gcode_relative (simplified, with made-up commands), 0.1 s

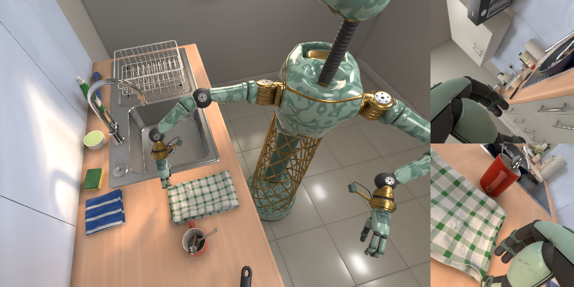R 383 -509 972, 0 0 -100, 96 26 0, 30, tips 13 18 104, 17 61 105, 3 61 105. L 494 178 1042, 57 -10 -82, -82 7 -57, 40, tips 13 -13 105, 18 -66 105, 4 -66 105. Camera 691 -212 1771, -54 -16 -83, -22 98 -4

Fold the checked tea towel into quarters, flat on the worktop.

T1 G91 G1 X-1.1 Y1.6 Z0.1 A-0.1 B-0.3 C-2.3 S53.1
T1 M100 (thumb) 0.0 -8.7 0.0
T1 M100 (index) 0.0 8.6 0.0
T1 M100 (middle) 0.0 8.2 0.0
T2 G91 G1 X0.0 Y0.0 Z0.0 A0.0 B0.0 C0.0 S40.1
